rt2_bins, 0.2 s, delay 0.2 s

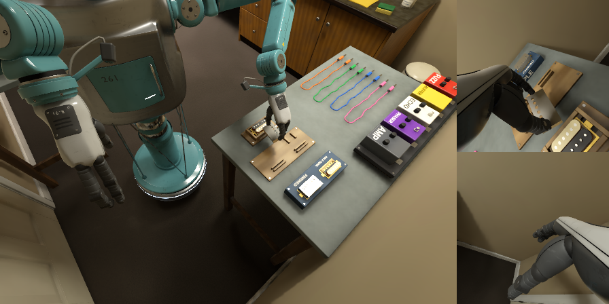R 552 -33 349, 0 0 -100, 100 0 0, 96, tips 15 -12 123, 21 106 124, 4 106 125. L 416 416 83, -1 0 -100, -99 -11 1, 38, tips 15 -9 125, 15 -82 126, 6 -43 68. Base. Camera 795 92 700, -49 20 -85, 37 93 1

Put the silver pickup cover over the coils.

0 128 128 128 128 128 128 0 128 128 128 128 128 128 128 128 128 117 125 129 128 128 185 192 128 128 128 128 127 128 128 128 128 128 128 128
